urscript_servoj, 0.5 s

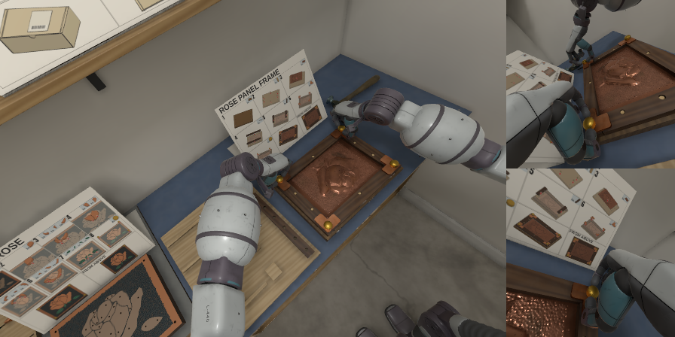R joints 34 21 -26 93 6 -74 36, 752 -192 846, 5 -2 -100, 99 -16 5, 14, tips 24 34 133, 27 81 134, 9 54 81. L joints 61 40 -66 80 90 -53 -47, 714 136 848, 0 -4 -100, -31 95 -3, 15, tips 24 -33 133, 26 -82 135, 9 -55 80. Torso joints 557. Base. Camera 341 328 1607, 52 -16 -84, -52 -84 -16
servoj([0.5932, 0.3678, -0.4578, 1.6312, 0.1037, -1.2896, 0.6296]) # right
rq_move(225) # right
set_thumb([0.024, 0.034, 0.133]) # right
set_index([0.027, 0.081, 0.134]) # right
set_middle([0.009, 0.054, 0.081]) # right
servoj([1.0646, 0.6939, -1.1522, 1.4024, 1.5688, -0.9264, -0.8164]) # left
rq_move(222) # left
set_thumb([0.024, -0.033, 0.133]) # left
set_index([0.026, -0.082, 0.135]) # left
set_middle([0.009, -0.055, 0.080]) # left
set_torso([0.557])
set_base([0.000, 0.000, 0.0000])

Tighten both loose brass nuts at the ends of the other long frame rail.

servoj([0.6132, 0.4598, -0.4834, 1.6082, 0.3936, -1.1345, 0.3324]) # right
set_index([0.026, 0.082, 0.135]) # right
set_middle([0.009, 0.054, 0.091]) # right
servoj([0.9768, 0.7310, -1.0913, 1.5336, 1.2525, -0.8058, -0.3412]) # left
rq_move(224) # left
set_thumb([0.024, -0.034, 0.133]) # left
set_index([0.025, -0.083, 0.135]) # left
set_middle([0.009, -0.055, 0.093]) # left
set_torso([0.558])
set_base([0.000, 0.000, 0.0002])
